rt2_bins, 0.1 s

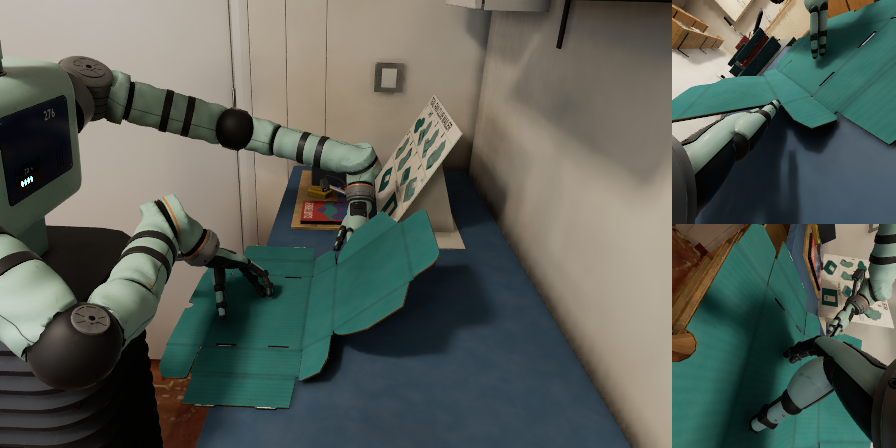R 412 -18 877, 36 -31 -88, 59 81 -5, 81, tips 13 -10 103, 18 88 104, 3 90 105. L 603 171 875, -1 -7 -100, -3 100 -7, 25, tips 47 -87 63, 21 -121 81, 3 -129 86. Base. Camera 578 -764 1382, -1 91 -42, 100 2 2

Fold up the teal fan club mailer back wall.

0 128 128 128 126 123 129 29 128 128 128 128 128 128 128 128 128 122 128 130 129 133 116 173 128 128 128 128 128 128 128 128 128 128 128 128
